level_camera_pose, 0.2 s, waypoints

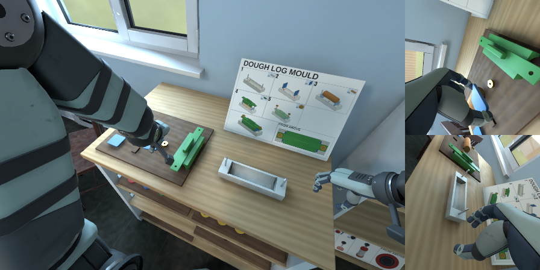R 320 443 198, 0 100 1, -56 -1 83, 44, tips 12 11 104, 20 67 105, 5 67 105, -9 34 56. L -149 451 384, -36 92 13, -38 -1 -92, 33, tips 13 -7 104, 12 -69 105, 6 -37 53, -9 -36 47. Base. Head 24 47. Camera 1400, 0 73 68, 100 0 0
R580611300500600501444499583044t500500500i500500500m500500500r500500500 L463613346464592513462499408033t500500500i500500500m500500500r500500500 B500500500 E500500

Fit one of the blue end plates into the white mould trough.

R580611299500600501444499583044r500501500 L473612343478597505463497407018t501488499i501512499m500500501r500500501
